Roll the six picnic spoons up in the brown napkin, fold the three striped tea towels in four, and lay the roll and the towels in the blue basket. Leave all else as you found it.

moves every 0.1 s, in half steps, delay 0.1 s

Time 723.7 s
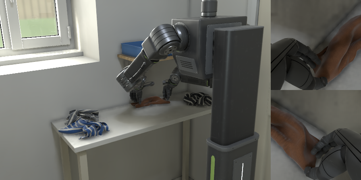C517 R548644689494600502471496595026t513520604i517558605m504558605r490559602l476561592e624600627 L504644676506599508531506405026t512480604i518441606m503441605r490440602l477439592e493584578

hold
hold
R501504499499500499500 L500504497
R500508500 L500508497497500500500
R499512499499500499500 L500512497
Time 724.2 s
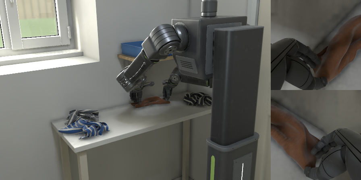C517 R548645689494600502471497596026t513520604i517559605m504558605r490559602l476561592e624600627 L504645676506599508531506405026t512480604i518441606m503441605r490440602l477439592e493584578

R499512499499500499500 L499512499497500500500
R499512499499500499500 L499512499497500500500
R500512500499500499500 L499512499
R499512499499500499500 L499512499497500500500
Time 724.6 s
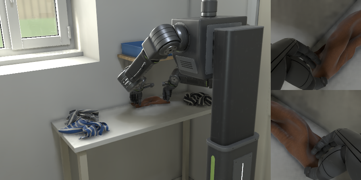C517 R548647689495600500471498596026t513520604i517559605m504558605r490559602l476561592e622600627 L504647676507600506531504405026t512480604i518441606m503441605r490440602l477439592e495584579

R499510499497500497500 L500512497
R499512499 L500512497497500500500
R500512500 L499512496
L497508497499500501500
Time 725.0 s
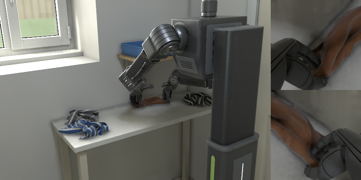C517 R548649689497600499471500596026t513520604i517559605m504558605r490559602l476561592e621600627 L504649676507600505531502405026t512480604i518441606m503441605r490440602l477439592e496584580

hold
hold
L501498499
Rm499500501
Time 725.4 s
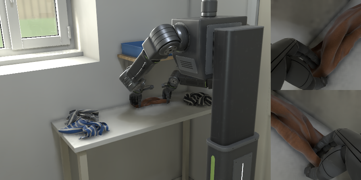C517 R548650689497600499470500596026t513520604i517558605m504559605r490559602l476561592e621600627 L504650676506600504531502405026t512480604i518441606m503441605r490440602l477439592e497584580

hold
hold
hold
hold
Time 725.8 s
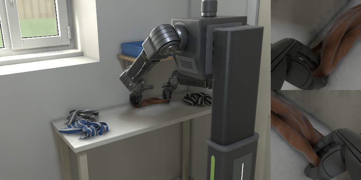C517 R548650689497600499470500596026t513520604i517558605m503559606r490559602l476561592e621600627 L504650676506600504531502405026t512480604i518441606m503441605r490440602l477439592e497584581

hold
Ri501500501
L500500497
R500502497 L500502497
L500504497
Ri500501500m501500500 L501504499
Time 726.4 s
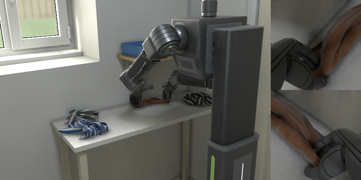C517 R548650689497600499471500596026t513520604i518558606m503559606r490559602l476561592e621600627 L504650676506600504531502405026t512480604i518441606m503441605r490440602l477439592e497584581

L501504499
Rm501500499 L501504499
Ri500501499
Rt500504500i500493499m500495499r500495500l500495500 Lt500495500i500506500m500505500r500504500l500505500
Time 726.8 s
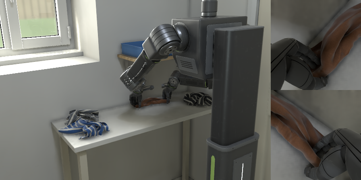C517 R548650689497600499471500596026t513520604i518559606m504559605r490559602l476561592e621600627 L504651676506600504531502405026t512480604i518442606m503441605r490440602l477439592e497584581

R500500500i500494500m499496500
Rt500504500i500496500m499496500r500495500l500495500 L502502496i500506499r500505500l500505500
Rt500504500i499495500m500496500r500495500l501495500 Lt500496500i500507499m500504500r500504500l500505500
Ri500495500m500496500r500495500l501495500 Lt500496500i500506500m500504501r500504500l500505500
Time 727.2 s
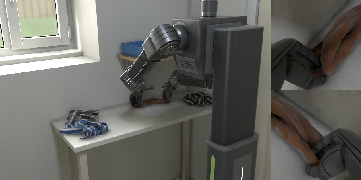C517 R548650689497600499471500596018t513523604i518554605m503555605r490555602l476556592e621600627 L504651676506600504531502405017t513476604i518447606m503446605r490444602l476444592e498584581

Rt500503500i500495500m500496500r500495500l500495500 Lt500496500r500505500l500505500
Rt500505500i500494500m500495500r500495500l500495500 Lt500496500i500505500m500504501r500505500l501505500
R500502497i500494500m500495500r500495500l500495500 L500504497t500495500i500507500m500504500r500505500l501505500
Rt500503500i500493500m500494500r500495500l500495500 Lt500495500i500507499m500505500r500505500l500505500
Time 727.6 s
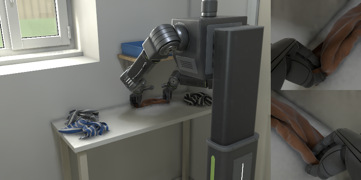C517 R548650689497600499471500596014t513524605i518549606m503552606r490549602l477550592e621600627 L504651676506600504531502405008t513472605i518452606m503451605r490450602l476450592e497584581

R500504497t500502499i500492498m500498499r500494500l500495500 Lt500494499i500507498m500504500r500505500l500505500
Rt500512497i499492497m500496498r500495500l500495500 Lt500494499i500506498m500504500r500505500l500505500
R500504497499500499500t501515496i499492497 L500502497m500504500r500505500l500505500
Lt500498499m500504500r500505500
